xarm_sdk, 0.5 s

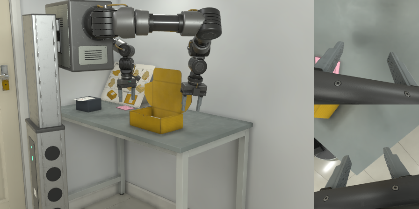R 512 -177 146, -4 17 -98, 96 -28 -8, 60. L 461 404 97, -1 0 -100, -98 -22 1, 81. Base. Camera -463 -1555 525, 49 85 -21, 87 -50 0
right.set_servo_cartesian([511.6, -177.0, 146.3, -175.1, -8.8, 73.1])
right.set_gripper_position(466)
left.set_servo_cartesian([460.5, 404.0, 97.3, 179.7, 0.0, -77.5])
left.set_gripper_position(628)
base.move(0.0, 0.0, 0.0)

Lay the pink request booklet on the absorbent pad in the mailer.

right.set_servo_cartesian([511.7, -177.0, 146.4, -175.1, -8.8, 73.1])
left.set_servo_cartesian([514.4, 540.5, 73.4, 180.2, 0.2, -78.1])
left.set_gripper_position(659)
base.move(-0.1, 0.0, 0.0)
